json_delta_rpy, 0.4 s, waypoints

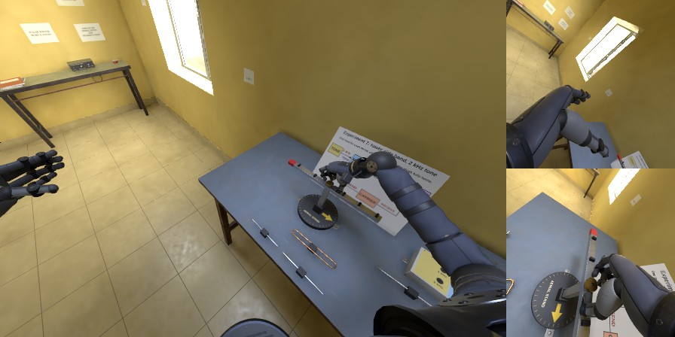R 520 -400 194, 0 0 -100, 96 28 0, 20, tips 17 22 107, 17 71 107, 6 44 74, -10 40 66, -22 39 59. L 456 317 492, 42 -90 -11, -90 -43 4, 96, tips 15 12 123, 21 -106 124, 4 -106 125, -13 -107 122, -28 -104 102. Base. Head -12 45. Camera 129 -17 754, 69 -15 -71, -21 -98 0

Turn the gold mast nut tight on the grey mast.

{"right": {"position": {"x": -1.2, "y": 0.0, "z": 0.0}, "grip": 0.14, "thumb": {"thumb_x": 0.0, "thumb_y": 5.0, "thumb_z": 0.0}, "index": {"index_x": 0.0, "index_y": -5.0, "index_z": 1.0}, "middle": {"middle_x": 0.0, "middle_y": 0.0, "middle_z": -0.6}, "ring": {"ring_x": 0.0, "ring_y": 0.0, "ring_z": 0.1}, "little": {"little_x": 0.4, "little_y": 0.4, "little_z": -0.8}}}
